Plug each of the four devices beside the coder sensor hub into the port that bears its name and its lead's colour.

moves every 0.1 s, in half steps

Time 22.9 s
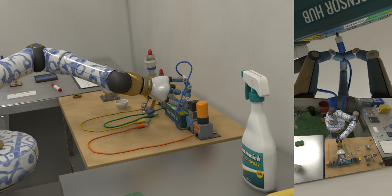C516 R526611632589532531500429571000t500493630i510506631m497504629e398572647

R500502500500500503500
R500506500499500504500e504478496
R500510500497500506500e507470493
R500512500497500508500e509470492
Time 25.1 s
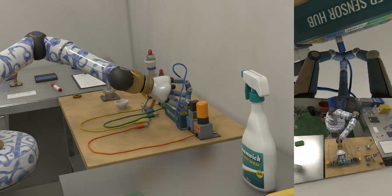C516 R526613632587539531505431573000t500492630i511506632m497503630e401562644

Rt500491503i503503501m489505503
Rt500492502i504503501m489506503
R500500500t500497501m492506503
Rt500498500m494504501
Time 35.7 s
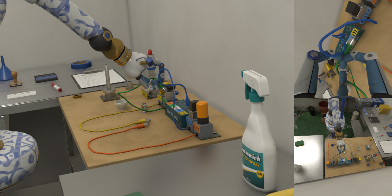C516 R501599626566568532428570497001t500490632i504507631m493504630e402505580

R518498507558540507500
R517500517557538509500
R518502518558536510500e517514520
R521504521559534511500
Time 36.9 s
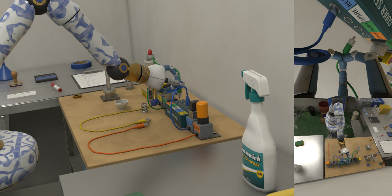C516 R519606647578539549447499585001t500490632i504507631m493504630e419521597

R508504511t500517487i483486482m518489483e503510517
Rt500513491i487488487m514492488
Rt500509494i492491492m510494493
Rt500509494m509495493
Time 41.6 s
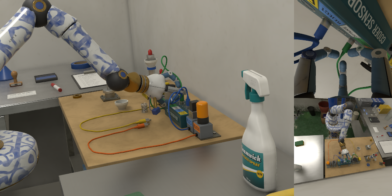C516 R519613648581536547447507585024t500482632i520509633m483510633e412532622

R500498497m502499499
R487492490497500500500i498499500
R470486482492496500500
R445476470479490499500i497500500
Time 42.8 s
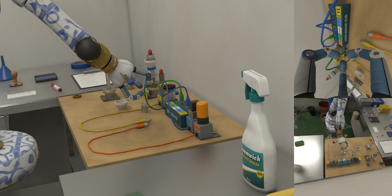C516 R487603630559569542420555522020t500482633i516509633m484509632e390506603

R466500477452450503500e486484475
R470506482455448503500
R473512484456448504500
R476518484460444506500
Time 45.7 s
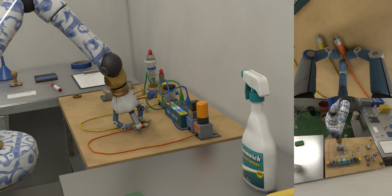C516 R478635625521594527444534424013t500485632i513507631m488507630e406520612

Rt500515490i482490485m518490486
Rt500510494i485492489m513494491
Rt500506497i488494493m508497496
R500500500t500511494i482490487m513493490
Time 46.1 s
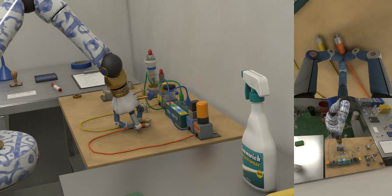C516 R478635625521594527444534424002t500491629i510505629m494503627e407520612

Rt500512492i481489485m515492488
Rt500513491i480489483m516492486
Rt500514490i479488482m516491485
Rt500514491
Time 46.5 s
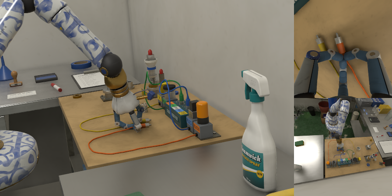C516 R478635625521594527444534424001t500492629i510505630m496503628e407520612

hold
R500498500i478488481m516490484
R500490500
R500480500
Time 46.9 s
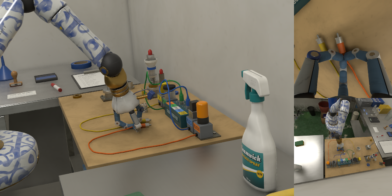C516 R478635625521594527444534424000t500492630i509506631m496503629e406519612

R500470500t500515489i478487480m516490483
R500464500
R500462500
R500470500
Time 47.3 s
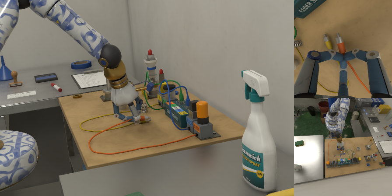C516 R478627625521594527444534424000t500493630i509506631m496503629e402516611

hold
hold
hold
R500492500496492493500
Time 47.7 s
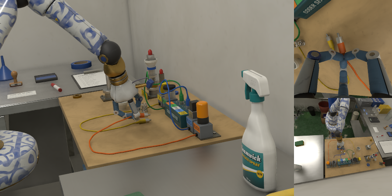C516 R478626625521594527444534424000t500493630i509506631m496503629e402515611

R500484500492482483500
R499476501486470475500
R500472506480460469500
R503470506473454465500
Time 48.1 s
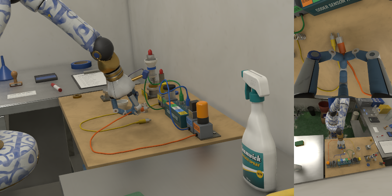C516 R478621626532592523468533411000t500493630i509506631m496503629e396511608

R504472507472450463500
R507474510470448465500
R510476510469450466500
R511478514468450467500
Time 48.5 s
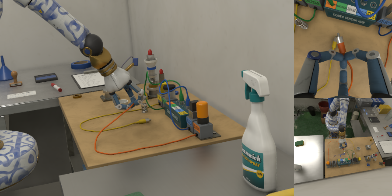C516 R480615627548586518511515402000t500493630i509506631m496503629e391507604

R511480514468450467500
R513482513466450469500
R516482513465450470500
R516484516462452470500
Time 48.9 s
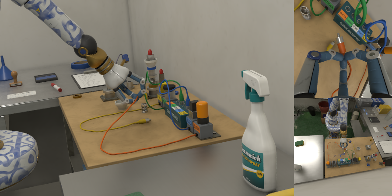C516 R484611630561578518547483413000t500493630i509506631m496503629e390505601

R516486516462454470500
R518486518462454470500
R521486516459454470500
R521488518458456469500
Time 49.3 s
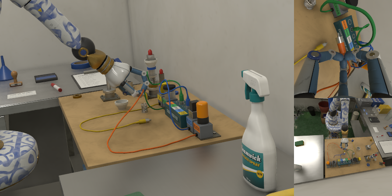C516 R488607634571568519565448444000t500493630i509506631m496503629e390506603

R521490518458458469500
R523492520456458470500
R525492520455458472500
R527492521455460472500
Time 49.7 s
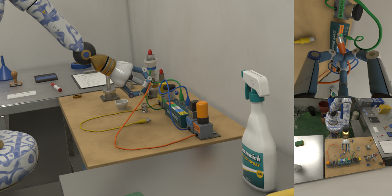C516 R493605639579558521561422488000t500493630i509506631m496503629e391509609

R528494520455462469500
R531496523453462467500
R534496526453462467500
R537498526453464467500
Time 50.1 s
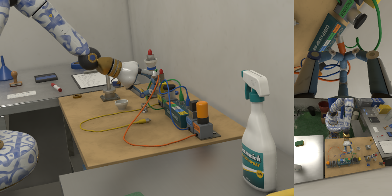C516 R500604644584547527538414533000t500493630i509506631m496503629e392515617

R541500527453466467500
R547504530455466469500
R549506530459468470500
R549506527469474474500
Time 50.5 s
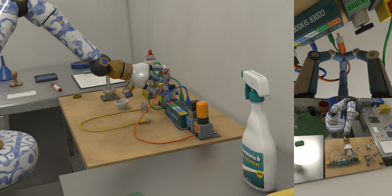C516 R510604650586538534506426566000t500493630i509506631m496503629e397525626

R545508526479478482500
R538508518489484489500
R528506511494490494500
R511504506
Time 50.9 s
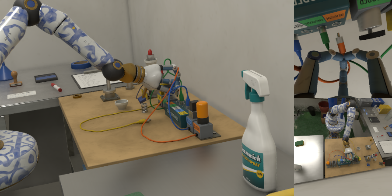C516 R518606655585533541491434574000t500493630i509506631m496503629e403532628

R503500500
hold
hold
R500500500
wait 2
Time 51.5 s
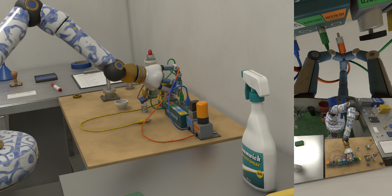C516 R519606655585533541490434574000t500493630i509506631m496503629e404532628

R500506500501498499500
R497512500503498497500
R497516500
R499516501501500499500
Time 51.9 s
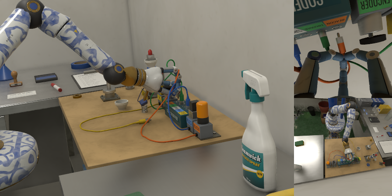C516 R518608655585532542489433573000t500493630i509506631m496503629e405534629

R500514500
R501512499
R501510499
R500510500
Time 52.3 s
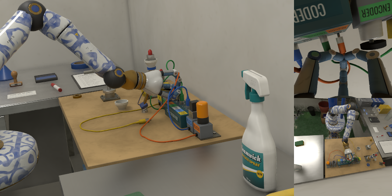C516 R518611655585531542489433573000t500493630i509507631m496504629e405536630

R500514500
R503516500
R503518500
R503520500
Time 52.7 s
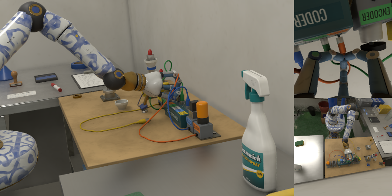C516 R518612655585531542488432573000t500494630i509507631m497504629e406537630

R504520501
R504520501
hold
hold
R503514503
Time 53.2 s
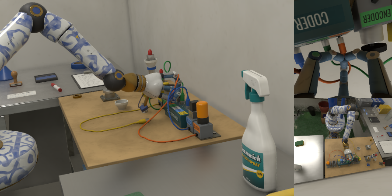C516 R518612655585530542488432573000t500494630i509508631m497505629e406537630

R503508503
R503504503i477484480m516488482
R501502501
hold
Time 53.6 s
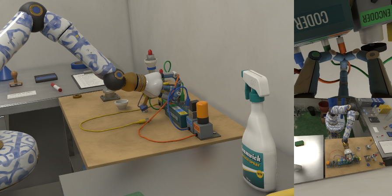C516 R518612655585531542489433573000t500494630i509507631m497504630e406537630

R501502501
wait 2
R504506501
R504512501500502500500
R504518501
R504522501
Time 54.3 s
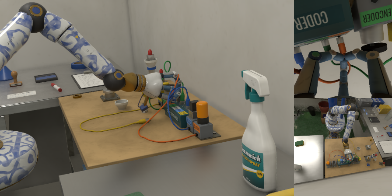C516 R518612655586530541489432573000t500494630i509507631m497504630e406537631

R504526504
R504526504
hold
hold
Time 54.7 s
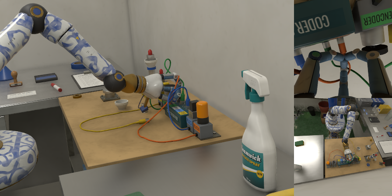C516 R518613655586530541489432573000t500494630i509508631m497505630e406538631

R503512503
R503506503
R503502503
R503498503
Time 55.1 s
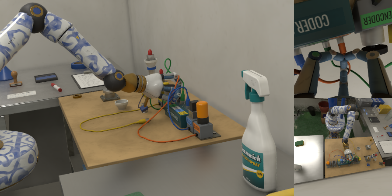C516 R518613655586531541489433573000t500494630i509507631m497504630e406537630

R503498503
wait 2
Rt500513490i478486482m515490484
R503502503t500506496i487491491m507494493
Rt500495501i500499499m494502501
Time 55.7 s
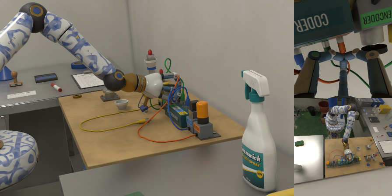C516 R518613655586531541489433573000t500493631i509506632m496503630e406537631

Rt500491502i505502501m490505502
Rt500491502i505502501m489506502
Rt500491502i506502502m490507503
Rt500492503m493507503
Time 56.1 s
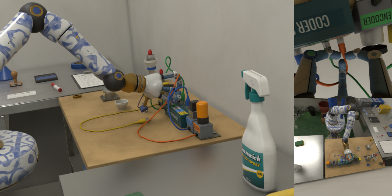C516 R518613655586531541490433573013t500485631i512507632m487505631e406537630

Rt500492502i507502502m493507503
R501498501t500493502i507503502m493508503
R499496501t500493502i508504501m493508502
Ri506504501m494507502
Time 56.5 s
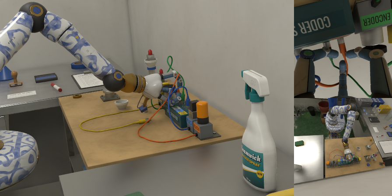C516 R518613655586532541490433573022t500479632i516507632m484509632e406537630

Rt500497502i505504502
Rt500502500i499501500m501500499
Rt500507497i492497496m508495495
Rt500512494i487494492m514492491
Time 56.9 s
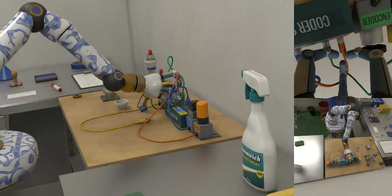C516 R518613655586531541489433573015t500483631i513506630m487507630e406537630

R501498501t500511494i486494491m513492491
Rt500506498i491496495m509495495
Rt500502501i495498499m502499500
Rt500497503i501500502m497502503
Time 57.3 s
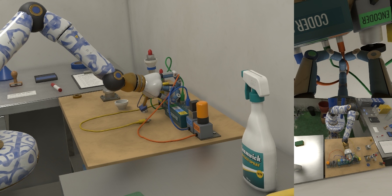C516 R518613655586531541489433573007t500488629i510507630m490505630e405537630

Rt500496504i502500503m496503503
Rt500497503m498502502
hold
hold
hold
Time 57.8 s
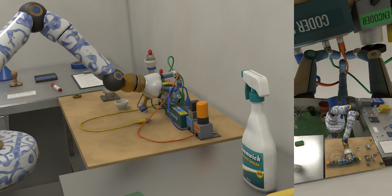C516 R518613655586531541490432573013t500485632i512507632m487507632e405537630

R484494493503500506500
R463486483507504510500
R442476470516510518500
R428470464523514528500
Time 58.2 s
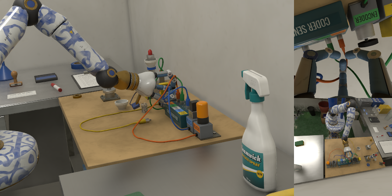C516 R511610651585535540497428569012t500485632i512507633m488507632e402529627

R427472463528520537500
R431476467532524544500t500498500i503501500m498501500
R439480470534530545500t500497500i504502500m497502500
R448482473532532547500
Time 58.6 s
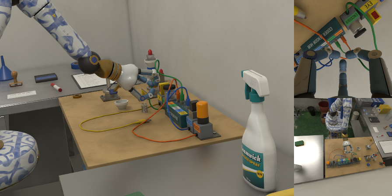C516 R496605644579550536531418548016t500484632i514508632m486508632e394512611

R455488477532536547500
R462490479531540545500
R466494483530542544500
R470496484528544542500
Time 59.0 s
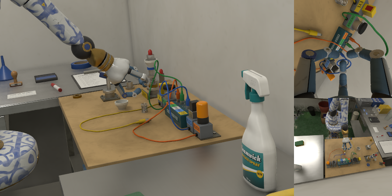C516 R486604639568567529566426514020t500482632i516509633m485509632e390504600

R475500486527546541500
R477504489524548538500
R479508490521552535500
R483510491520554534500
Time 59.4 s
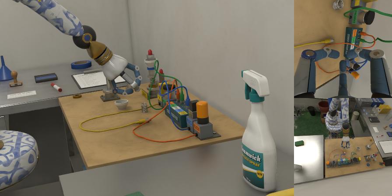C516 R481605636556581520582449474020t500482632i516509633m485509632e387504600

R487514493517556531500e499514533
R492520491514556528500e504520538
R494528494511560525500e506526551
R497532497510562521500e508534557
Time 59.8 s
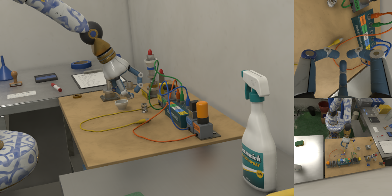C516 R478610635543590509571472435020t500482632i516509633m485509632e387507608

R501538499507560518500e510540561
R504542499506556514500
R507542501504548507500
R507540501501538501500
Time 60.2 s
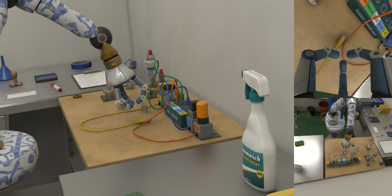C516 R479619634534594497540482410020t500482632i516509633m485509632e390517621

R507532501500526500500
R506522503500518500500
R503512500
hold
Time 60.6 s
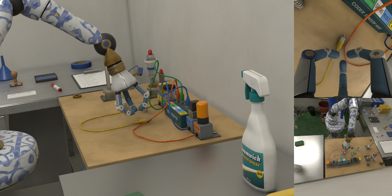C516 R480624634533594492527482405020t500482632i516509633m485509632e391522626

hold
hold
R500514500501502499500
R499530499
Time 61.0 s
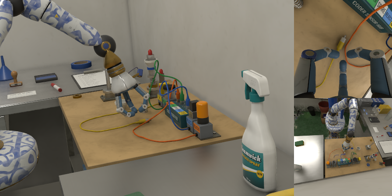C516 R480626634534594492526483405020t500482632i516509633m485509632e391522627

R499538499
R499536499
R500528500
R500520500
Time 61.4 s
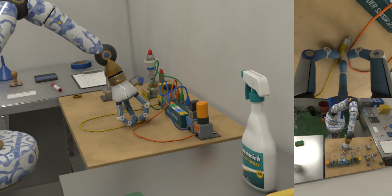C516 R480633634534594492526483405020t500482632i516509633m485509632e394526628

R500514500
R500508500
hold
Rm500500501
Ri499500500
Rt500505497i492496495m507496496
